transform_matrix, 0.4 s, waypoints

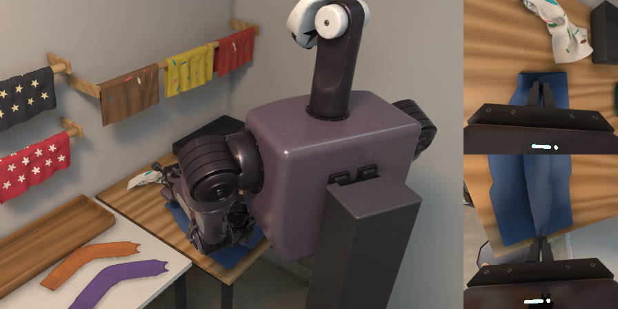R 345 19 874, 30 -28 -91, 35 -86 38, 4. L 653 138 847, 52 -16 -84, 35 -86 38, 7. Base. Camera -543 446 1822, 77 -33 -54, -38 -93 3
right matrix: 0.887 0.349 0.302 0.345 0.433 -0.857 -0.280 0.019 0.161 0.379 -0.911 0.874; gripper: 0.004
left matrix: 0.780 0.352 0.518 0.653 0.491 -0.856 -0.159 0.138 0.388 0.378 -0.841 0.847; gripper: 0.007
base: 0.000 0.000 0.000

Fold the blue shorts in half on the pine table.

right matrix: 0.868 0.342 0.360 0.343 0.474 -0.786 -0.396 0.039 0.147 0.515 -0.844 0.853; gripper: 0.006
left matrix: 0.760 0.341 0.553 0.656 0.556 -0.782 -0.281 0.142 0.337 0.521 -0.784 0.838; gripper: 0.004
